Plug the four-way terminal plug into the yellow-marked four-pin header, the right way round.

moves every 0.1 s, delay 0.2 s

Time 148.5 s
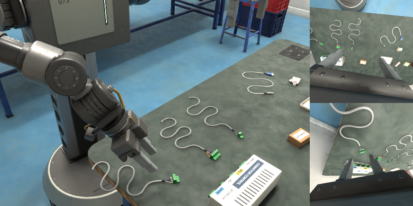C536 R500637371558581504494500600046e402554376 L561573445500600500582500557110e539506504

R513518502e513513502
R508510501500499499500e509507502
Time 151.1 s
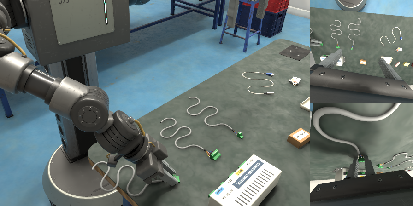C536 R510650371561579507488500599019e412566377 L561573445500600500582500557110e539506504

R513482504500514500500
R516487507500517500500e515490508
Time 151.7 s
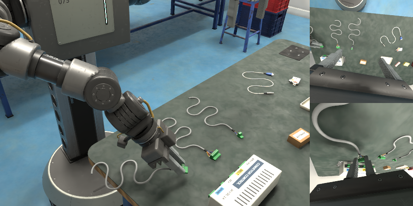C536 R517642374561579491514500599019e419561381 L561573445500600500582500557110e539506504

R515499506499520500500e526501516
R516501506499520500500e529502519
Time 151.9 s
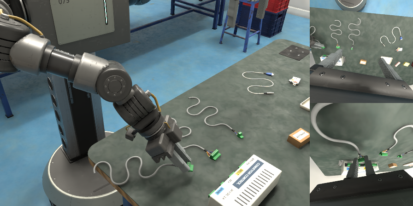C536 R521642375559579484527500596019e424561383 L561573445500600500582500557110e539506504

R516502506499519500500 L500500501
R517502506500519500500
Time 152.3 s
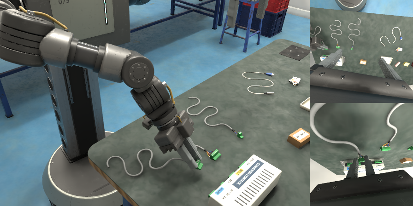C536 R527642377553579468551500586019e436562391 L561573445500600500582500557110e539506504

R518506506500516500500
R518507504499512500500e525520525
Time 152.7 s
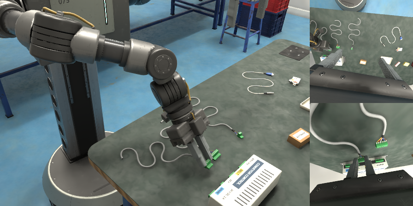C536 R534644379544579457569500572019e447568401 L561573445500600500582500557110e539506504

R511504495e507513509
R506503496e503509504
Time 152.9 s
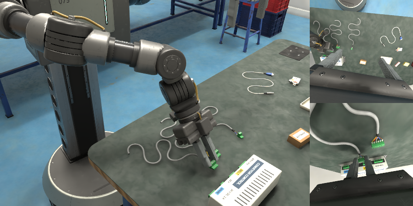C536 R538645379542579455572500569019e451572405 L561572445500600500582500557110e540505505

R504499497e502502503
R501500499
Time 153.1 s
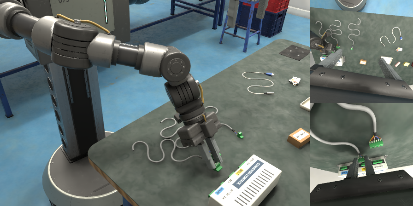C536 R539646378542579455572500569019e451574406 L561573445500600500582500557110e539506504

hold
hold
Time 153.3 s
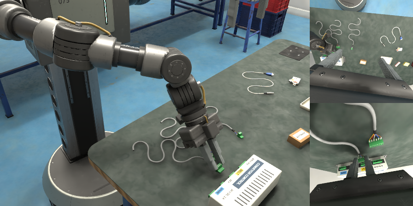C536 R540646378543579455572500569019e452574406 L561573445500600500582500557110e539506504

hold
hold
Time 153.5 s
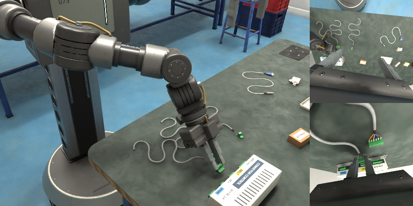C536 R540646378543578455572500569019e452574406 L561573445500600500582500557110e539506504

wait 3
R502498498
R505496496
R507496494501501500500
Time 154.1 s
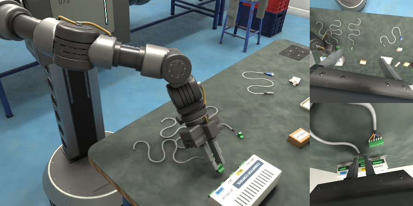C536 R540646378543578455572500569019e452574406 L561573445500600500582500557110e539506504

R507497494
R506498494
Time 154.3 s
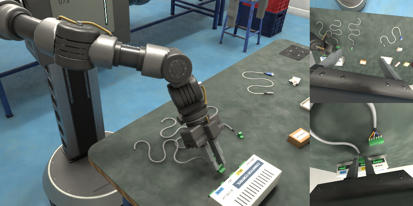C536 R541645377543579455572500569019e453574408 L561573445500600500582500557110e539506504

R505498495
R504499496
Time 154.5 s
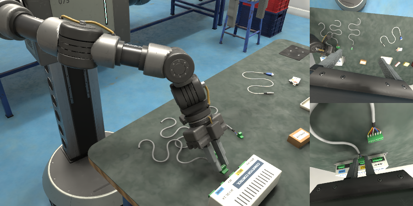C536 R543645375542579455573500568019e454574409 L561573445500600500582500557110e539506504

R503500497
R503500497
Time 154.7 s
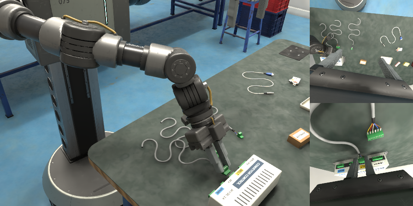C536 R544645374542579455573500568019e455575411 L561573445500600500582500557110e539506504

R503499497
R503500497
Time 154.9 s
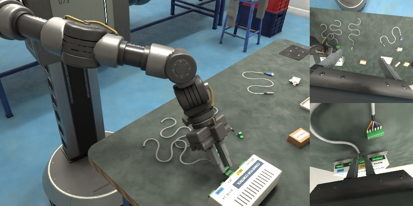C536 R544645374542579455573500568019e456575411 L561573445500600500582500557110e539506504

R503501496
R504502496
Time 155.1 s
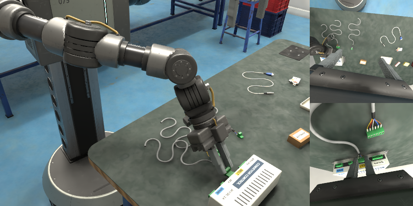C536 R544645373542579456573500568019e456576412 L561573445500600500582500557110e539506504

R505503495
R505503494499500499500
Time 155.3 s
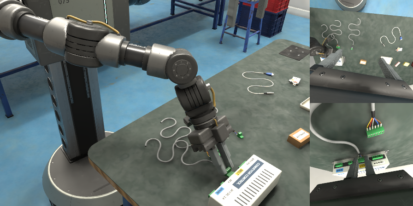C536 R545645373542579456573500569019e457576413 L561572445500600500582500557110e539506504

R506504493
hold
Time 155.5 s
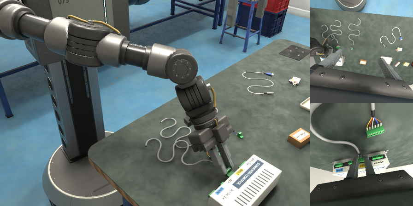C536 R545645373542579456573500568019e457577414 L561572445500600500582500557110e539506504

hold
hold
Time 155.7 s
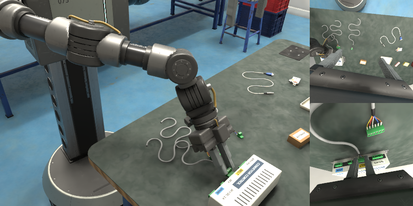C536 R545645373542579456573500569019e458577415 L561572445500600500582500557110e539506504

R502502497
R500500499500500500510
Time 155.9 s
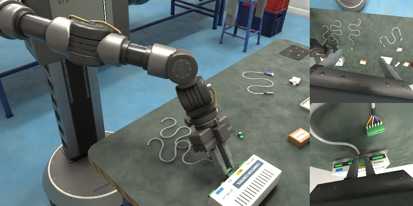C536 R545645373542579456573500568019e458577415 L561572445500600500582500557110e539506504

R500500499500500500508
hold
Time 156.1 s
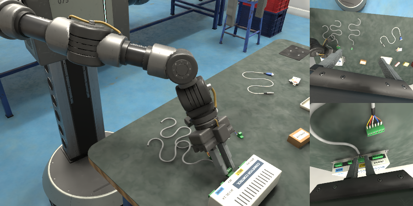C536 R545645373542579455573500568019e457576414 L561572445500600500582500557110e539506504

hold
R499499502
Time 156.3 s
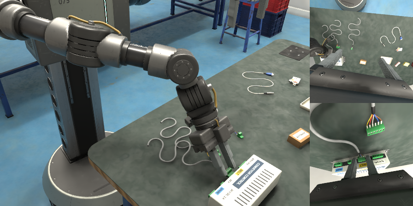C536 R545645372542579456573500568029e457576414 L562573445500600500582500557110e539506504

R497502503
R496505504
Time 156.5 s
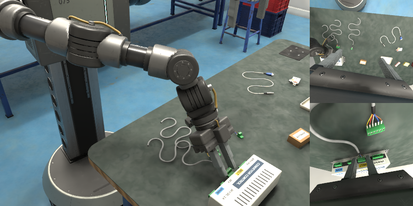C536 R545645372542579455573500568027e457576414 L561573445500600500582500557110e539506504

R495506504
R495506505
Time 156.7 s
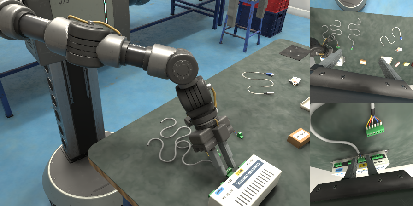C536 R545645373542579455573500568027e456576412 L561573445500600500582500557110e539506504

R495504505
R496504504
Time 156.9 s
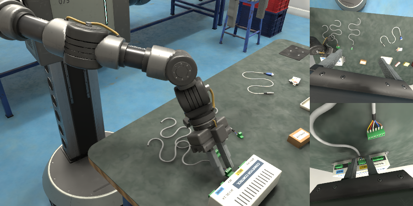C536 R544646374542579455573500568027e455576411 L561573445500600500582500557110e539506504

hold
hold
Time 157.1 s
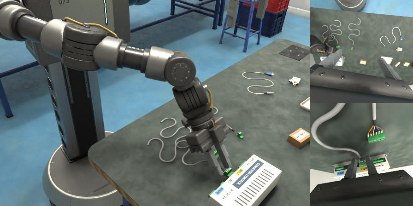C536 R543647375542579455573500568027e454576410 L561573445500600500582500557110e539506504

hold
hold
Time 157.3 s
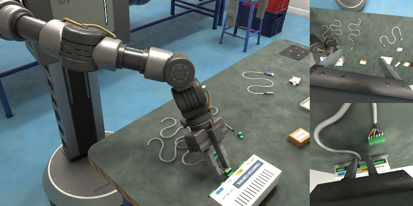C536 R543648375542579455573500568027e454577409 L561573445500600500582500557110e539506504

hold
R500500500500500500487
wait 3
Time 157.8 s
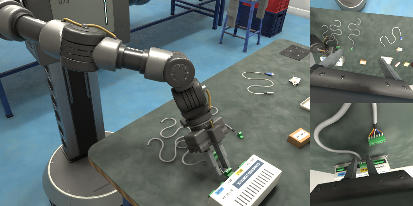C536 R543648375542579455573500568019e454577410 L561573445500600500582500557110e539506504

R501500499
R502500498
R504500496
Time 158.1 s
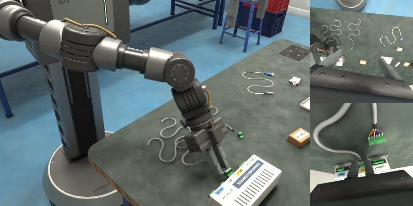C536 R543648375542579455573500568017e454577410 L561573445500600500582500557110e539506504

R505500494
R506500493
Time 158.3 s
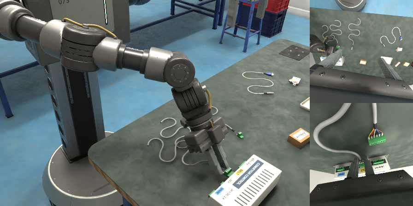C536 R543648375542579456573500568017e455577411 L561572445500600500582500557110e539506504

R507499492
R509499491
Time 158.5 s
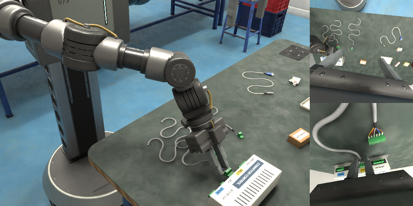C536 R543648375541580456573500568017e456577412 L561572445500600500582500557110e539506504

R510500490
R510500490498499498500
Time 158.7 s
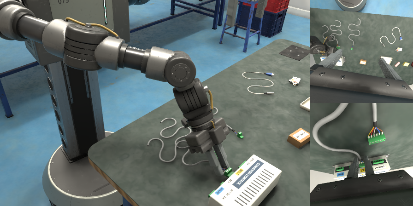C536 R543648375541580456573500568017e457578413 L561572445500600500582500557110e539506504

hold
R507500493
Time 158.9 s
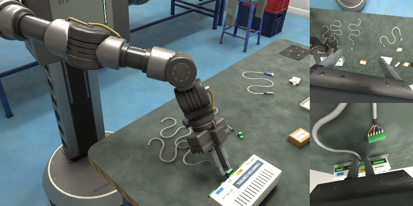C536 R544648374541580457573500569017e457578415 L561572445500600500582500557110e539506504

R504500496
R501500498
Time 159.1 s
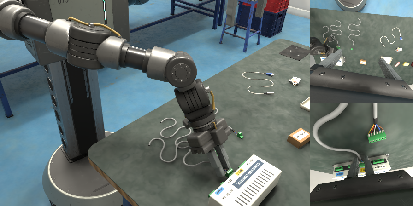C536 R544648374541580457572500569017e457578414 L560572445500600500582500557110e539506504

R499500501
R498499503
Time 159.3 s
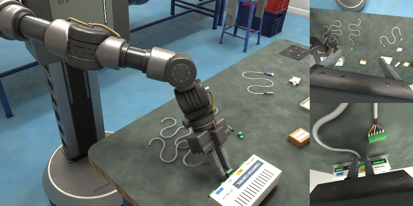C536 R544648374541580456572501569017e456578412 L561572445500600500582500557110e539506504

R498499503500500500500
hold
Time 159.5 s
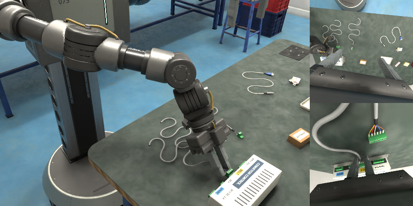C536 R544648374542579455572500569017e455577410 L562573445500600500582500557110e539506504

L499499501
hold
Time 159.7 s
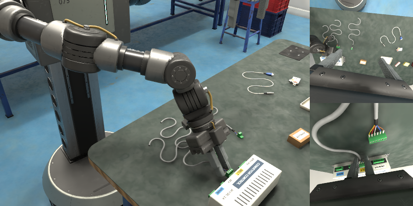C536 R544648374542579455572500569017e455577410 L562573445500600500582500557110e539506504

R499499501500500500500
hold
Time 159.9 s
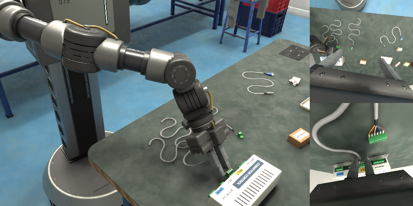C536 R544648374542579455573500569017e455577410 L562573445500600500582500557110e539506504

hold
hold
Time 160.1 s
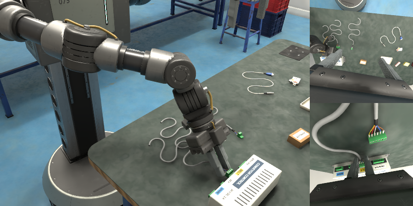C536 R544648374542579455573500569017e455577410 L561573445500600500582500557110e539506504

R500499500500500500500
hold
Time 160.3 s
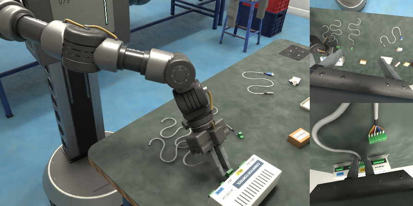C536 R544648374542579455573500569017e455577410 L561573445500600500582500557110e539506504

hold
hold
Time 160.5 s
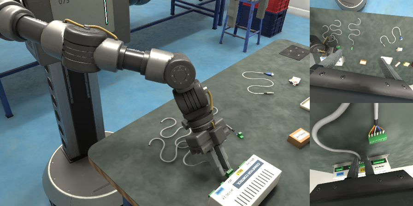C536 R544648374542579455573500569017e455578411 L561573445500600500582500557110e539506504

R499499500500500500511
hold
hold
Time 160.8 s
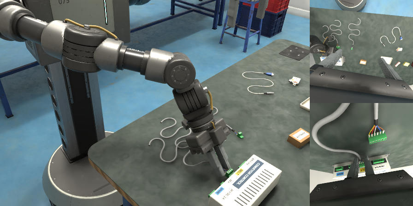C536 R544648374542579455573500569017e455577411 L561573445500600500582500557110e539506504

R500500500
hold
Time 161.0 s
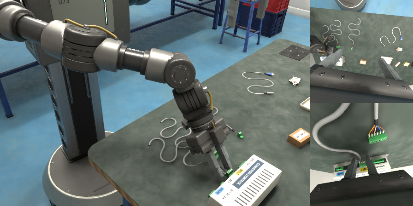C536 R544648374542579455572500569028e455577410 L561573445500600500582500557110e539506504

R497496503
R493487508
R489475511501500500500
